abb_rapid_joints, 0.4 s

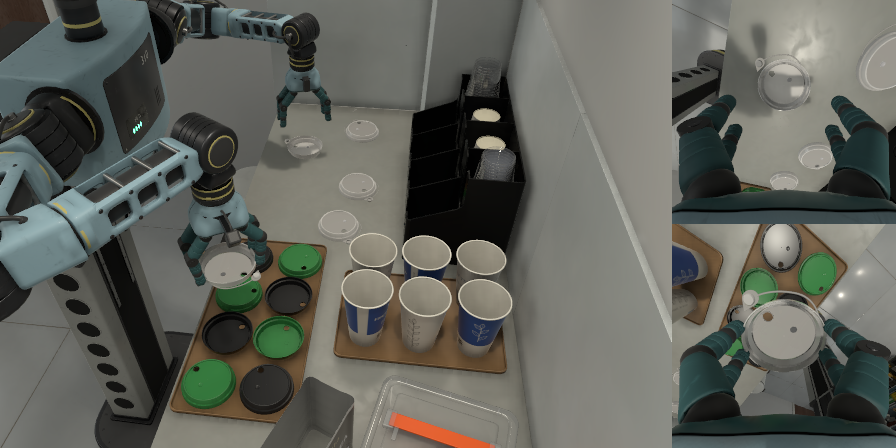R joints 112 78 -102 137 -81 93 25, 335 -253 220, 1 -1 -100, -83 -56 0, 81, tips 18 -48 131, 19 49 131, -19 49 131, -19 -49 131. L joints -20 68 17 127 -109 99 51, 343 374 110, 0 0 -100, 92 39 0, 99, tips 19 57 131, 19 -58 131, -19 -58 131, -19 58 131. Torso joints 806. Base. Camera 591 -845 855, -10 74 -67, 99 13 0
T_ROB_R: MoveAbsJ [112.1,77.9,-102.5,137.1,-80.6,92.9,24.9], vmax, fine, tool0;
T_ROB_R: g_MoveTo 81.0;
T_ROB_R: Set_thumb [18.2,-48.3,131.0];
T_ROB_R: Set_index [18.6,48.8,131.2];
T_ROB_R: Set_middle [-18.6,49.4,131.2];
T_ROB_R: Set_ring [-18.6,-49.3,131.1];
T_ROB_L: MoveAbsJ [-20.4,67.9,17.2,126.8,-109.1,98.6,51.4], vmax, fine, tool0;
T_ROB_L: g_MoveTo 99.1;
T_ROB_L: Set_thumb [18.6,57.3,131.3];
T_ROB_L: Set_index [18.6,-58.0,131.4];
T_ROB_L: Set_middle [-18.6,-58.0,131.3];
T_ROB_L: Set_ring [-18.6,58.0,131.4];
Set_torso [805.7];
Set_base [0.0,0.0,0.0];

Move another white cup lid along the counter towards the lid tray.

T_ROB_R: g_MoveTo 66.1;
T_ROB_R: Set_thumb [17.8,-42.2,131.3];
T_ROB_R: Set_index [19.6,38.9,131.5];
T_ROB_R: Set_middle [-17.6,39.3,131.5];
T_ROB_R: Set_ring [-17.6,-39.3,131.5];
T_ROB_L: MoveAbsJ [-21.0,65.9,15.0,125.3,-112.8,97.0,60.6], vmax, fine, tool0;
T_ROB_L: g_MoveTo 86.2;
T_ROB_L: Set_thumb [18.6,50.9,132.0];
T_ROB_L: Set_index [18.6,-48.5,133.2];
T_ROB_L: Set_middle [-18.6,-48.5,133.2];
T_ROB_L: Set_ring [-18.6,48.5,133.2];
Set_base [0.0,0.1,0.0];
